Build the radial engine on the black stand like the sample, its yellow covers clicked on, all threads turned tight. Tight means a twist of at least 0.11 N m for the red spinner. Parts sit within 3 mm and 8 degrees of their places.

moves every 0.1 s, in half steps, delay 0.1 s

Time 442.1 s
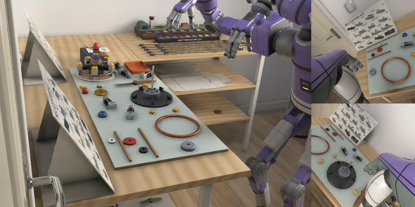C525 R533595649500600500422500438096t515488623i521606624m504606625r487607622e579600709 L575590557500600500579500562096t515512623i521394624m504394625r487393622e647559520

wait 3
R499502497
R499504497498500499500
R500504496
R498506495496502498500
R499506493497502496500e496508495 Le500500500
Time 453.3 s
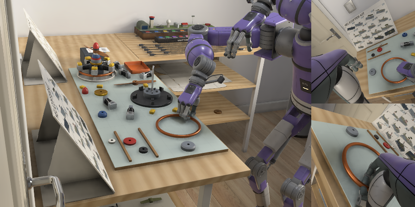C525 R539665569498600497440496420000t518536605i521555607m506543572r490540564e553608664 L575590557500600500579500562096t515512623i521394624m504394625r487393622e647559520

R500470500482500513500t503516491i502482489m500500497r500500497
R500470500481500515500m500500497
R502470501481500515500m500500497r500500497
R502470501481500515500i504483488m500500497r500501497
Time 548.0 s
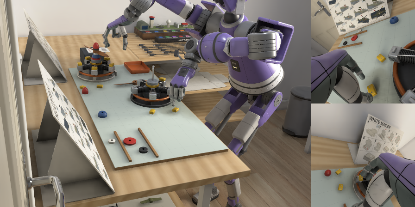C525 R462614634500600500407500537066t515506625i523588626m506587625r490540566e495562699 L528654585500600499551501586021t515478625i515428626m506457574r490460566e594584558

L498536499
L500520500
hold
hold
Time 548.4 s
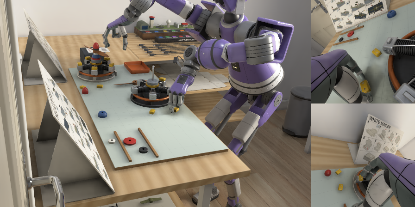C525 R462614634500600500407500537066t515506625i523588626m506587625r490540566e495562699 L527661585500600500551500586021t515478625i515428626m506457574r490460566e593588558

hold
L501502498t500496500i500505500
Lt500494500i500507500
L501502498t500494500
Lt500495500i500508499
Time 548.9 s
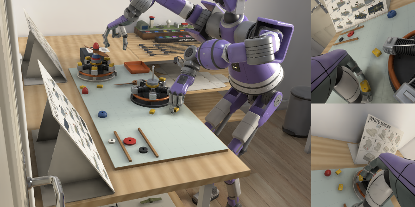C525 R462614634500600500407500537066t515506625i523588626m506587625r490540566e495562699 L527661585499600500551500586017t515476625i515430626m506457574r490460566e593588558

Lt500495500i501509499
Lt500495500
Lt500496499i501508498
L502502501t501490497i502513496m500500497r500500497
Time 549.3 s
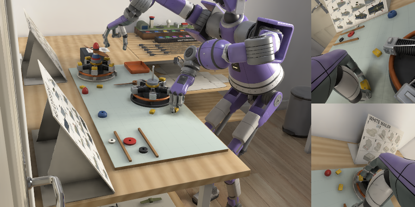C525 R462614634500600500407500537066t515506625i523588626m506587625r490540566e495562699 L527661585499600500551500586011t515471625i515434627m506457574r490460566e593588558

L502490501501502498500t501486495i502517494
L499472502500506500500t501485495i502515495m500500497r500500497
L492452502500518500500t502483495m500500497r500500497
L484442505500534500500t501484496m500500497r500500497e527466496
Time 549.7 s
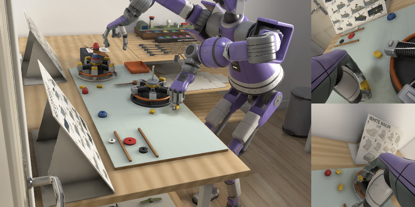C525 R462614634500600500407500537066t515506625i523588626m506587625r490540566e495562699 L527657585500600500554500584011t515472624i515436625m506457571r490460563e594587557

L473442508500546500500i502515496m500500497r500500497e530466496
L463448514500554500500e521472500
L456456515500558500500m500500497r500499497e517484498
L453464515502558501500e509488500
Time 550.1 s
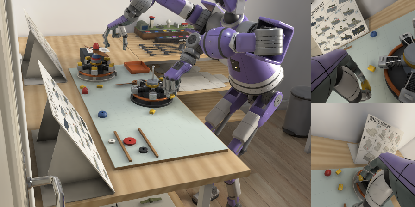C525 R462614634500600500407500537066t515506625i523588626m506587625r490540566e495562699 L521645587500600500580500561010t515472624i515436626m506457568r490460560e599581557

L449472518502558501500
L444478519500558500500m500500497r500499498
L444494519500552500500
L450508516502542501500
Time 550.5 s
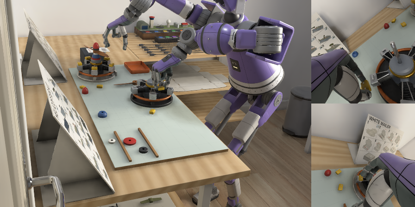C525 R462614634500600500407500537066t515506625i523588626m506587625r490540566e495562699 L510640591501600500597499523011t515472624i515436626m506456564r490458557e598579557

L469520511502526501500t502484495m500499499r500499499
L486522504499514502500
L497514501
L500506500
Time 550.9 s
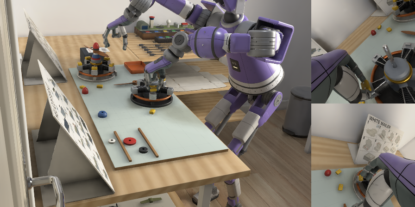C525 R462614634500600500407500537066t515506625i523588626m506587625r490540566e495562699 L504644593500600500600500505011t515471624i515436626m506456563r490457555e594582558

hold
hold
hold
L502500501495502504500
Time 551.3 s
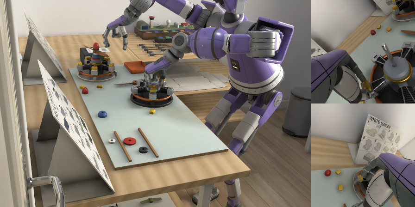C525 R462614634500600500407500537066t515506625i523588626m506587625r490540566e495562699 L504644593500600500600500505011t515471624i515436626m506456563r490457555e594583558

L502502501491506509500e508494498
L502502501489508512500
L501502503490506510500
L501506503494504506500
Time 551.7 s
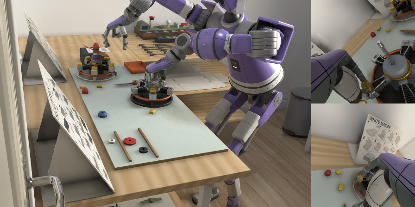C525 R462614634500600500407500537066t515506625i523588626m506587625r490540566e495562699 L504644593493600494600507501011t515471624i515436626m506455563r490457555e595582558

L500510500
L500512500
L500510500
hold
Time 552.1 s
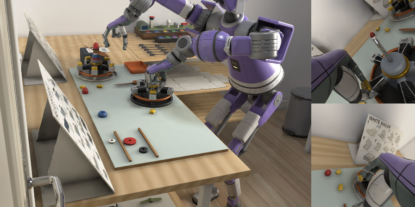C525 R462614634500600500407500537066t515506625i523588626m506587625r490540566e495562699 L504646593491599492600509500011t515472624i515436626m506456563r490457555e595584557

hold
L500502500t502489497i502511497
Lt500497499i500503499
Lt500501500i500499500
Lt500501500i500499500
Lt500502500i500498500
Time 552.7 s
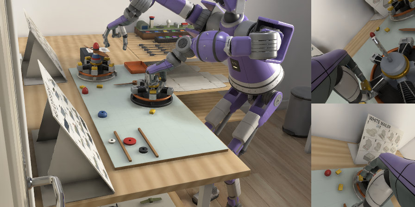C525 R462614634500600500407500537066t515506625i523588626m506587625r490540566e495562699 L504646593491599492600509500013t515473624i515435626m506455563r490457555e595584557

L500500500t500502500i500498500
Lt500506500i500493500m500500502r500501502
L500496500t500504500i500495500m500500504r500501505
L502486501t500502500m500500506r500503506
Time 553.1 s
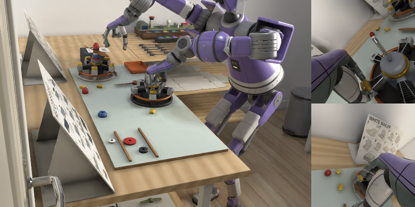C525 R462614634500600500407500537066t515506625i523588626m506587625r490540566e495562699 L504646593492599492600508500017t515476624i515432626m506455563r490457556e595584557

L504474500501500498500m500500506r500502506
L517476498506500494500m500500506r500501505
L528488495511500488500m500501504r500500504
L527500496511500488500m500501504
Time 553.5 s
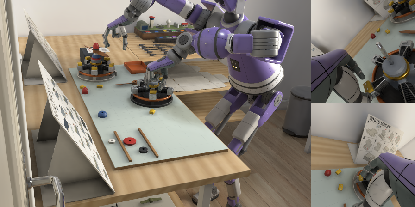C525 R462614634500600500407500537066t515506625i523588626m506587625r490540566e495562699 L506642593493600494600507500021t515478624i515428626m506456570r490460563e597582557

L520506497509500491500m500500502
L512512500r500500501
L504514500501500498500e500502500
L502522501i500502499e495502502
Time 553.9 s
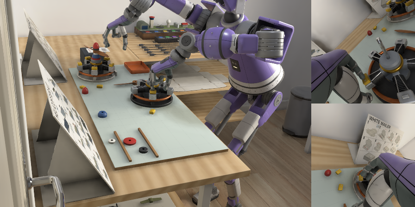C525 R462614634500600500407500537066t515506625i523588626m506587625r490540566e495562699 L510643593499600500600501500021t515478624i515427626m506456574r490460566e600582556

L500528500
L503534499
L505536498
hold
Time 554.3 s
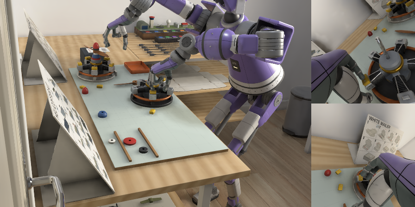C525 R462614634500600500407500537066t515506625i523588626m506587625r490540566e495562699 L509644593497600500600503500020t515478624i515429624m506456574r490460566e600582556

L505530498i500500502
L505504498i501500502
L507480499
L504476500i501501501
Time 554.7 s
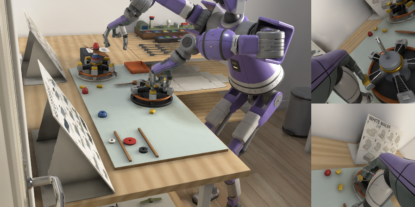C525 R462614634500600500407500537066t515506625i523588626m506587625r490540566e495562699 L510643593498600500600502500021t515478624i515428625m506456574r490460566e600582556

Li500501500
hold
L498500499
L498498499
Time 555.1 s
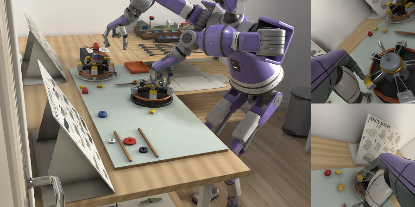C525 R462614634500600500407500537066t515506625i523588626m506587625r490540566e495562699 L511640593500600500600500500020t515478624i516429626m506456574r490460566e601581556

L497486494500504500500
L493476483500510500500
L482492458500520500500e504506497
L473518437500530500500e496526495
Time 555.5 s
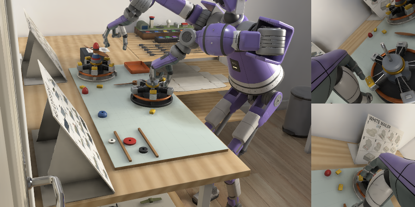C525 R462614634500600500407500537066t515506625i523588626m506587625r490540566e495562699 L510638591500600500600500497020t515478624i515429626m506456574r490460566e601580556

L473552437500538500500e490550492
L478572452500538500500e482562495
L489568471500528500500e488550498
L495546488499516502500
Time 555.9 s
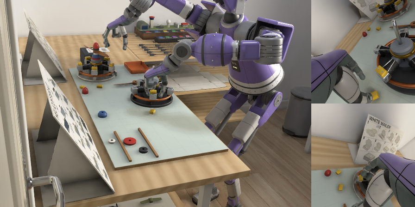C525 R462614634500600500407500537066t515506625i523588626m506587625r490540566e495562699 L505646579501600501596500473020t515478624i515429626m506456574r490460566e599589555

L497522496
hold
L500500500
hold
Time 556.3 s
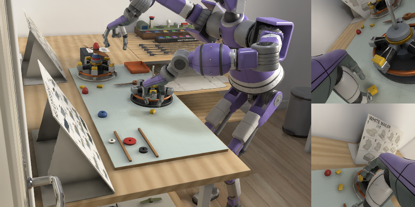C525 R462614634500600500407500537066t515506625i523588626m506587625r490540566e495561699 L504653578500600501594500466020t515478624i515429626m506456574r490460566e598593555

L502502501500502500500t500497500i499503499
L500518500i500505499
L498534499498502499500t501492499i501510498m500500498r500499498
L499538502t500499500i500501500m500500501r500499500
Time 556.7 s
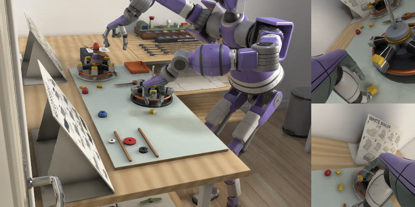C525 R462614634500600500407500537066t515506625i523588626m506587625r490540566e495561699 L504654578500600500594500465017t515476624i515432625m506456574r490460566e598594555

L499534502i500498500m500500501r500500501
L500522500i499495501
hold
hold
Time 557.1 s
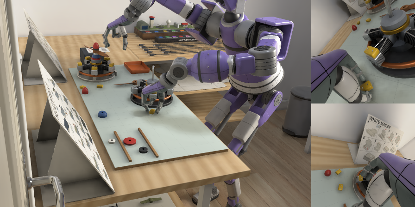C525 R462614634500600500407500537066t515506625i523588626m506587625r490540566e495561699 L504661578501600500593499465015t515474624i515433625m507456574r490460566e597597556

hold
Lt500497500i500502500
L500502500t500494500i500505500
hold
Lt500495500i500506500
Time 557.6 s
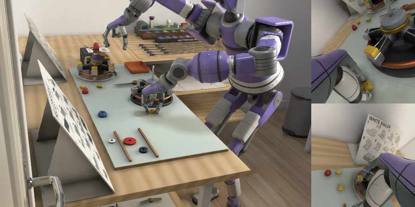C525 R462614634500600500407500537066t515506625i523588626m506587625r490540566e495561699 L504661578500600500594500465011t515471624i515434626m507456574r490460567e597598555

Lt500496500i501506500
Lt500496500i501507500
Lt500496500i501508499
L503502499t500498499i501506498r500500499
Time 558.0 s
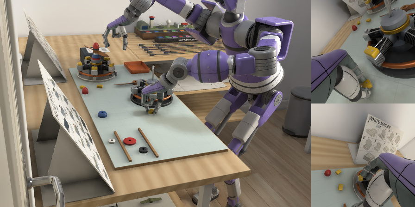C525 R462614634500600500407500537066t515506625i523588626m506587625r490540566e495561699 L504661578500600500594500465006t515467625i515436627m507456574r490460567e597598555

L503490499t501493498i502511497m500500498r500500498
L507474499t501487495i502515495m500500497r500500497
L529458505500498500500t501484495i502515495r500500497e533470490
L558452511500496500500t501484495i502515495m500500497r500500497e553464486
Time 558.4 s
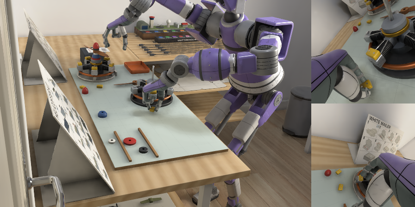C525 R462614634500600500407500537066t515506625i523588626m506587625r490540566e495561699 L505657578500600500594500465005t515467624i515439626m507456572r490460564e598596555

L577446530500494500500t502484495m500500497r500500497e569458485
L582440554501492498500t502485495m500500497r500500497
L566446579501490498500m500500497r500500497
L545452597499490497500
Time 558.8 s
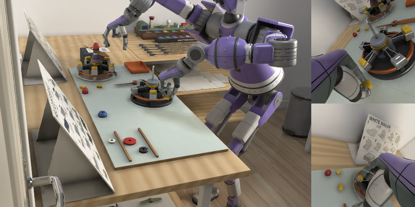C525 R462614634500600500407500537066t515506625i523588626m506587625r490540566e495562699 L521646586500600500595500470004t515467624i515439626m507456569r490460560e611588552

L514474599499492497500m500500497r500499497
L491494591500494500500e444478515
L484510562m500500497e449488513
L488518530m500500497r500499499
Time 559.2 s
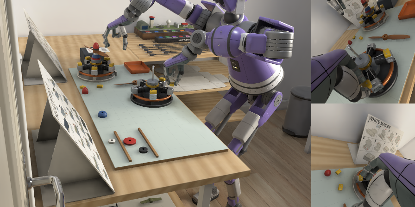C525 R462614634500600500407500537066t515506625i523588626m506587625r490540566e495562699 L523641606500600499597499475004t515467624i515439626m507456566r490459557e607582554

L495514509
L499506502
Lm500499499r500499499
hold
L500500500500498500500
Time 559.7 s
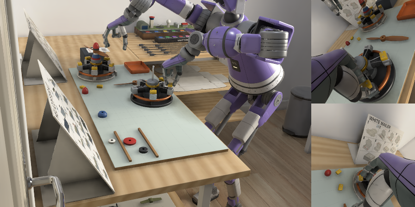C525 R462614634500600500407500537066t515506625i523588626m506587625r490540566e495562699 L522644608500600499597499475005t515467624i515439626m507455563r490458556e603582555

L501502498501494503500
L503506499499490506500
L503508499
L500510500
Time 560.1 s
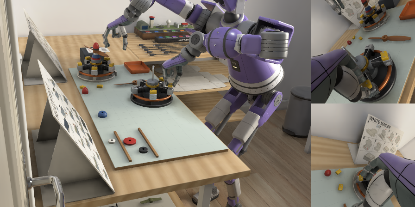C525 R462614634500600500407500537066t515506625i523588626m506587625r490540566e495562699 L522644608498600499598501479005t515467624i515439626m507455563r490457556e604583555

L500512500
L500510500500502500500
L499504497500504500500
L499504497500504500500
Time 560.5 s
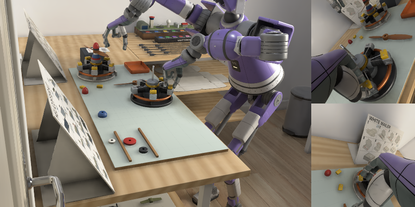C525 R462614634500600500407500537066t515506625i523588626m506587625r490540566e495562699 L522646608497600499598502480005t515467624i515439626m507455563r490457556e604584555

hold
hold
Lt502489497i502510497
L500502500t500497499i500503499
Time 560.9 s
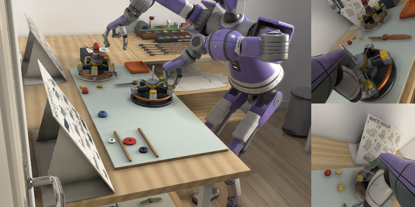C525 R462614634500600500407500537066t515506625i523588626m506587625r490540566e495562699 L522646608497600499597503478005t515467624i515440626m507455563r490457556e604584555

Lt500501500i500499500
Lt500501500i500499500
Lt500501500i500498500
Lt500502500i500497500
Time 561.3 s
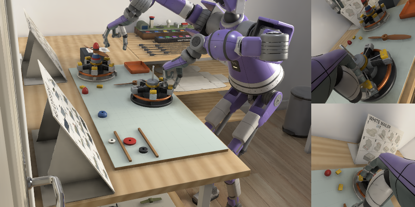C525 R462614634500600500407500537066t515506625i523588626m506587625r490540566e495562699 L522646608497600499598502478008t515469624i516438626m507455563r490457556e604584555

Lt500506500i499492500m500500502r500501502
Lt500508500i499490500m500502504r500501505
Lt500505500i499490500m500502507r500503506
L500498500m500501504r500502506
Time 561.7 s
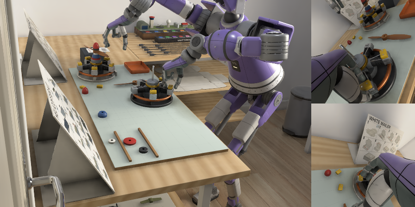C525 R462614634500600500407500537066t515506625i523588626m506587625r490540566e495562699 L522646608497600499598502478017t515476625i515431625m507456565r490458559e604584555

L501486498t500499500i500496500m499500506r500501505
L504476497i500500499m499500505r500500504
L512478495501502498500i500503500
L522488494502502496500i500504500
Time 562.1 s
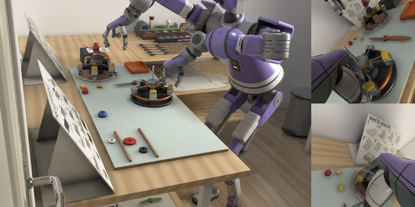C525 R462614634500600500407500537066t515506625i523588626m506587625r490540566e495562699 L523643607498600499597502478019t515476625i515427625m506457573r490460565e605583555

L523498492502500496500
L515506494502500496500
L506512497m500499501
L503516499
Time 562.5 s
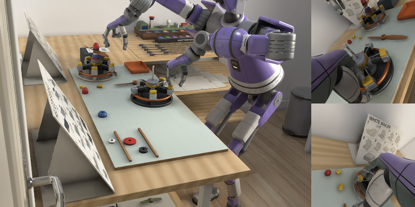C525 R462614634500600500407500537066t515506625i523588626m506587625r490540566e495562699 L527643606500600500597500477017t515475625i515430625m506457573r490460566e609583554

L503518499e497502501
L503526499
L503530499
L505534498
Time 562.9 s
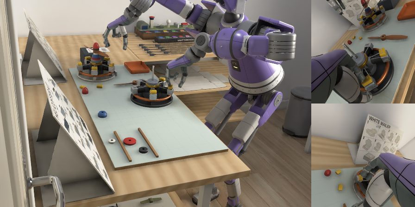C525 R462614634500600500407500537066t515506625i523588626m506587625r490540566e495562699 L526643606497600500597503477017t515475625i515431624m506456574r490460566e609583554

L505534498
L505528498i500499502
L508504498
L508478498
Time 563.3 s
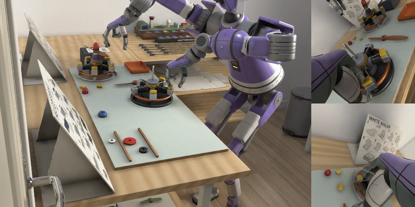C525 R462614634500600500407500537066t515506625i523588626m506587625r490540566e495562699 L526643606497600501597503477017t515475625i515431625m506456574r490460566e609584553

L504476497i500500501
L500486500
Li500501499
hold
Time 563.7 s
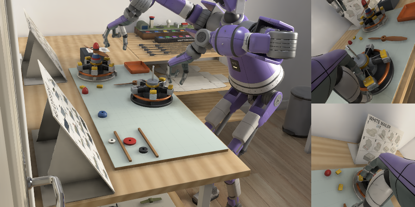C525 R462614634500600500407500537066t515506625i523588626m506587625r490540566e495562699 L527640606500600500597500477018t515475625i515430626m506456574r490460566e610581554

L500502500
L499510502
L499518502
L498520499
L500520500
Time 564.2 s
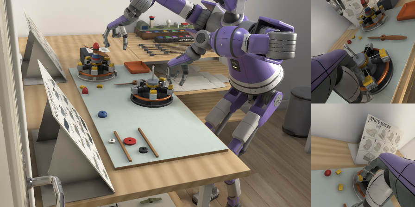C525 R462614634500600500407500537066t515506625i523588626m506587625r490540566e495562699 L527642606500600500597500477017t515475625i515431625m506456574r490460566e609582554

L500522500e496506500
L503532499e493510501
L503536499i500497501e494510499
L505540498
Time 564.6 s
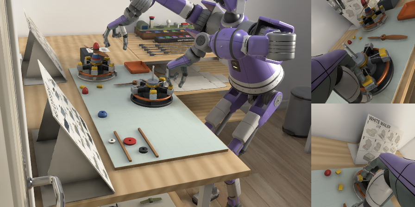C525 R462614634500600500407500537066t515506625i523588626m506587625r490540566e495562699 L526643606498600500597502477016t515475625i515434624m506456574r490460566e609583554

L507540499i499494503
L508534498i499493504
L510506499i499491504
L510478499i499490503
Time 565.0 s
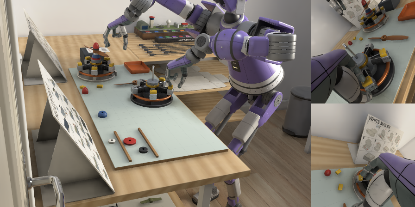C525 R462614634500600500407500537066t515506625i523588626m506587625r490540566e495562699 L526644606496600501597504477015t515475625i515435624m506456574r490460566e609583554

L503476499
L500484500i500500499
Li500504499
hold
